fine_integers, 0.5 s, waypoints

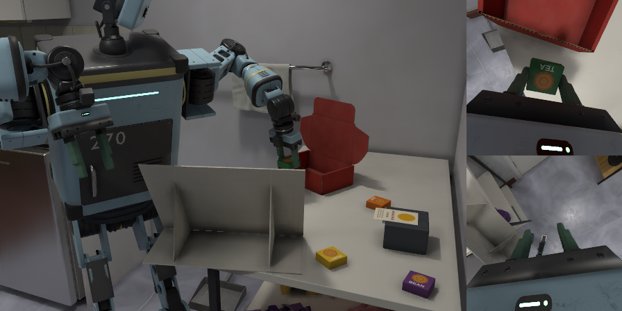R 369 -150 339, 32 10 -94, 32 -95 1, 51. L 74 571 118, -4 21 -98, 99 12 -1, 57. Base. Camera 1226 -331 641, -82 48 -32, 51 86 -3
36946,-14968,33949,-30130,-5017,-5261,5072,7407,57095,11827,-19648,-22216,-2003,5730,0,0,0

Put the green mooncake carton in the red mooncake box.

36974,-14945,33926,-30123,-4986,-5236,5072,-60,69944,13878,-20345,-21573,-2125,5366,1,-3,0
